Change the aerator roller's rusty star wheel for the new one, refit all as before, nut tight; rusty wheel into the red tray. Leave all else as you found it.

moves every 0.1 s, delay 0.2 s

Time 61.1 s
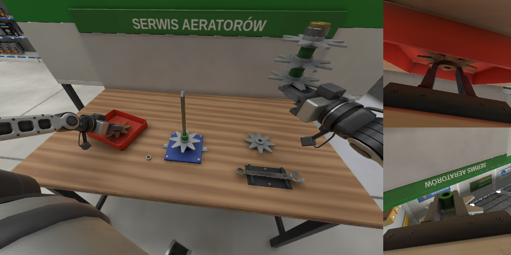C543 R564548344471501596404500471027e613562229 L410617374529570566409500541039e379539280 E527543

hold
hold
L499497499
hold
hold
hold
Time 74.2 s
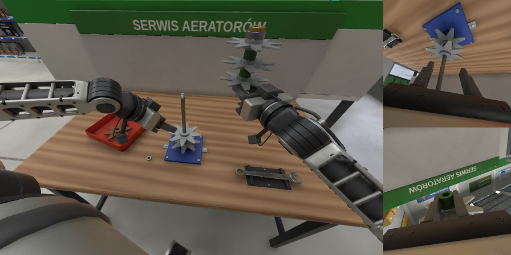C543 R527550348472500596404500472027e587579250 L477582340548578540434502575056e383534291 E527543

R448499504 L486486492493496505500
R450499504 L486485492493496505500
R457499503e465500513 L486485492494496506500
R465499502 L486486492494496506500
R476500501 L487486492494496506500
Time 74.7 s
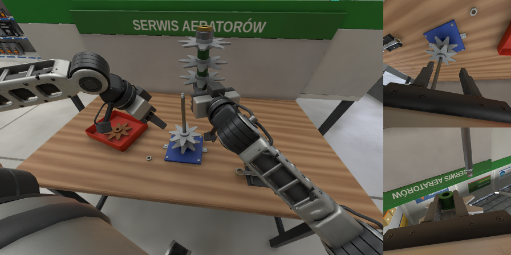C543 R499550351472500596404500472027e565582259 L469574335536587533428504569056e383534290 E527543

R484504501 L487485493493496506500
R493508500 L487486492493496505500
R498512500 L486486492494496505500
R500514499 L486485492494496506500
R500515499 L487484492493496506500
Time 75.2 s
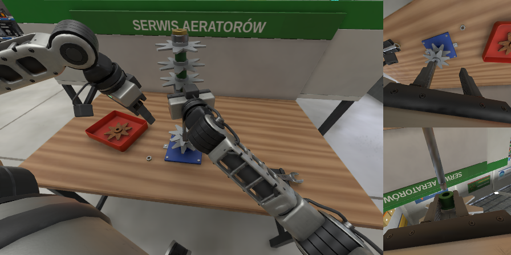C543 R489553352471500596404500471027e558583259 L462567331525594524422504563056e383532291 E527543

R500518499 L488484492493496506500
R500522499e501509491 L489484494493496506500
R500530501 L494483497492496507500
R500529500 L502482501492495507500
R500532500 L516483509494496506500
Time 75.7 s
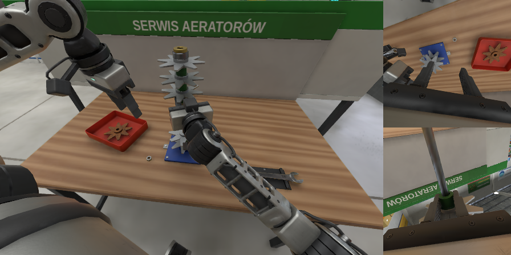C543 R489564351471500596404500471027e557588254 L455558328513598513417503556056e387528296 E527543

R500532500 L528485517495497505500e531469531
R500530500 L538489522496497503500
R500526500 L543492525497498502500
R500518500 L544494526498499502500
R499511500 L544494526499499501500
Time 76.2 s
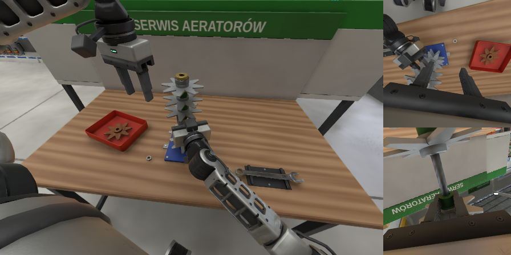C543 R489582352471500596404500471027e553595246 L468550335503600503414501550056e404514312 E527543

R499504500 L540495523499499501500
L533498519e535489513
L521507512500500500500e521494507
L510516506e507503504
L503519503
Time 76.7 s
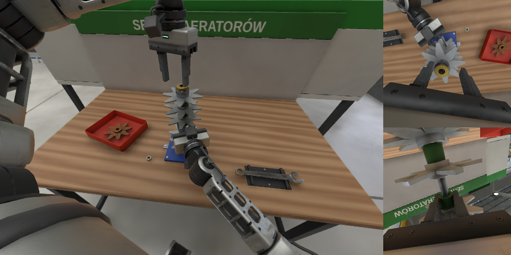C543 R489587351471500596404500471027e551596244 L489548347500600500413500549056e424507321 E527543

L500516501
L500508500
L500503499
L500500499
hold
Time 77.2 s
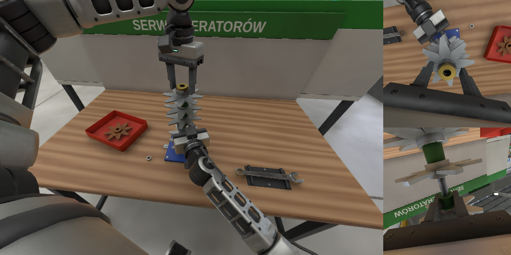C543 R489587351471500596404500471027e551596244 L491555348500600500413500549056e424510322 E527543

L499499500500500500460
L500499500500500500460
R500498500 L500499500500500500462
hold
Re504498503 L500500499
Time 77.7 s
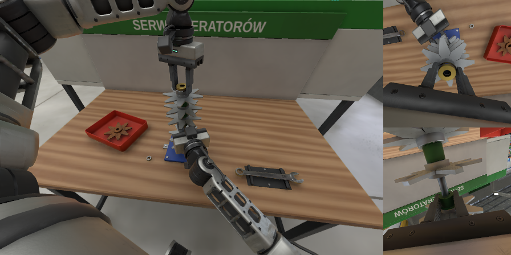C543 R489587352471500596404500471027e551596244 L491555348500600500413500549038e424510322 E527543

Re508495507
R500498500e511493509
R500499500e510493509
R500503500e505497504
R500509500e499501498 L499500499
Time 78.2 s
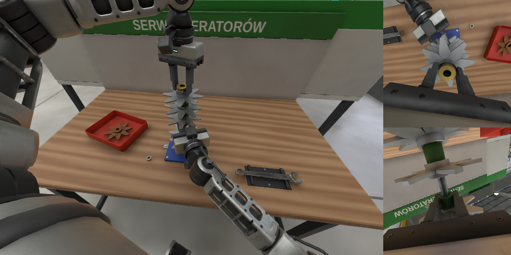C543 R489587351471500596404500471027e555594248 L491555348500600500413500549038e424510322 E527543

R500516500e495505494 L499504500
R500517500 L500508500
R500516500 L500512500
R500513500 L500513499
R500507500 L500515500
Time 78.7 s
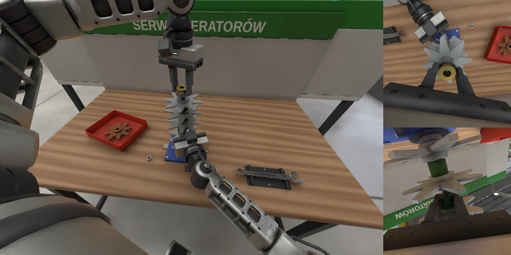C543 R489593352471500596404500471027e553596245 L491558348500600500413500549038e423511323 E527543

L500514500
L499515500
R500499500 L499516500
hold
L500507500
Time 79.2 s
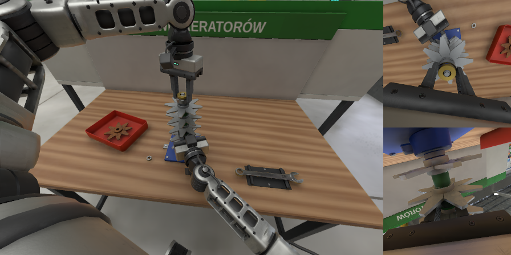C543 R489596352471500596404500471027e552596244 L491564348500600500413500549038e423514323 E527543

L500505500
hold
R500500500500500500531 L500505500500500500516
hold
hold
hold
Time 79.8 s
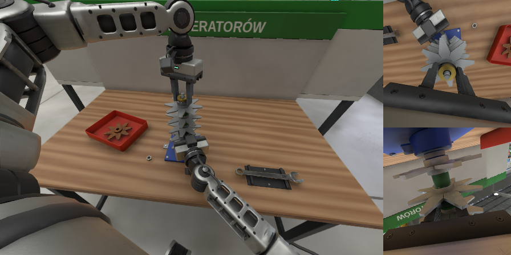C543 R489596352471500596404500471045e552596244 L491566348500600500413500549054e423514323 E527543

R501501499 L500498500
R502501494 L500493500
R504501486 L500486500
R508501474 L500475500e502487497
R511500465 L499468499
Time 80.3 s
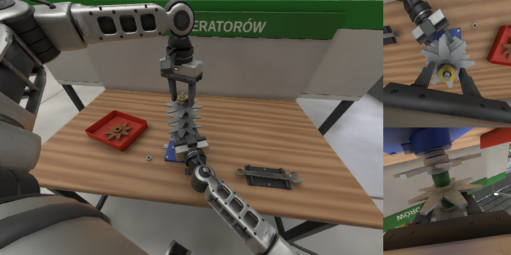C543 R490596350471500596404500471058e554597242 L490564348500600500413500549054e423513323 E527543

R512498459 L496474497500501500500
R512496458e524507471 L492487493500503500500
R512491459e525504474 L483502486500506500500
R512486460e523502475 L475513480500509500500
R511483462e520500477 L466523475500512500500
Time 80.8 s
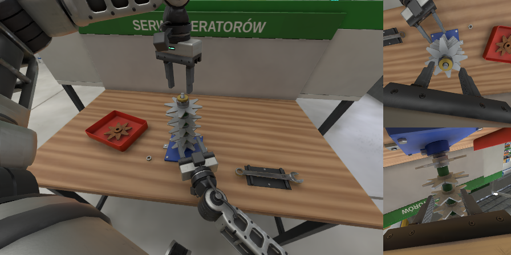C543 R496595330471500596404500471058e566602228 L488554346500600501415500552054e419510320 E527543

R510482465 L461530472499513501500
R507486474 L461540475499512501500
R505491484 L465549482500511500500
R503496493 L472556492500509500500
L478560500500506500500
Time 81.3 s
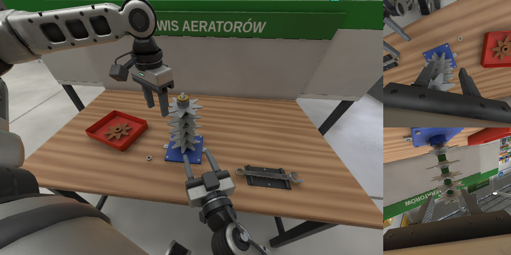C543 R501587312471500596404500471058e575601218 L469570333500600500428500569054e399523310 E527543

L481561504500505500500
L482560505500504500500
L484553505500503500500e498508497
L487544504500503500500e499505501
L491531503e500504502
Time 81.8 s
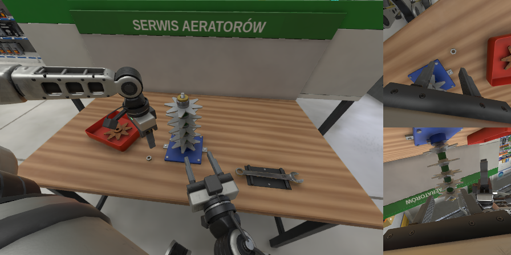C543 R502586311471500596404500471058e575601217 L458602333500600500436500577054e393532305 E527543

R500500500 L494519501500501500500e501503501
L498508501
hold
hold
hold
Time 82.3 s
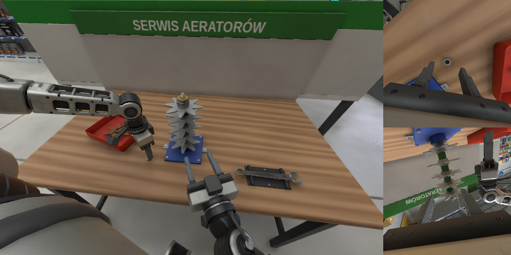C543 R502586311471500596404500471058e575601217 L454615334500600500438500578054e393533306 E527543

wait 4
L500505501500500500479
L500511501
L500517500
L500520500
L500519500
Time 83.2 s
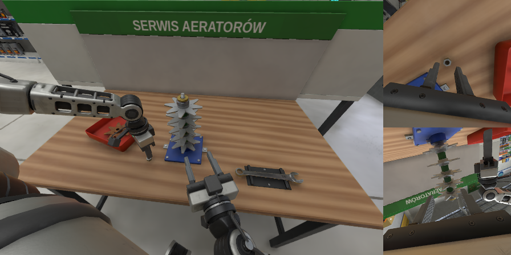C543 R501586311471500596404500471058e575601217 L454618335500600500438500578033e395534307 E527543

L500514501
L500507500
L500502500
hold
hold
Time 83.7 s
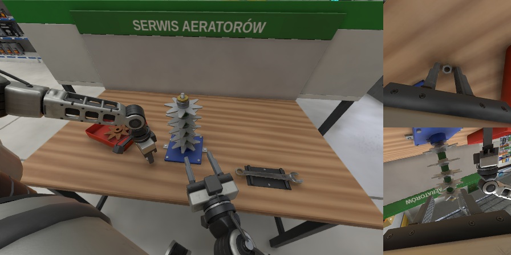C543 R501586311471500596404500471058e575601217 L454625335500600500438500578033e396535309 E527543

L500500500500500500480
hold
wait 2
L500496500
L500490500
R501500500 L502480497500498500500
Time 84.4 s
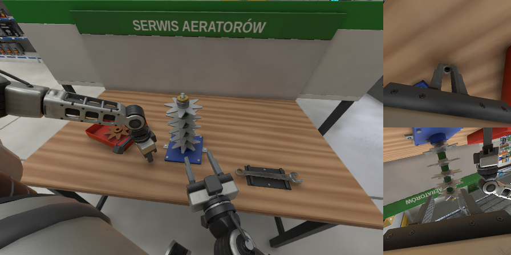C543 R501586311471500596404500471058e575601217 L454625335500600500438500578018e396535309 E527543

L506469493500495500500
R500500500 L512459487500490500500
L518453479500485501500
L522449476500481501500
L525446479499478500500e509484508
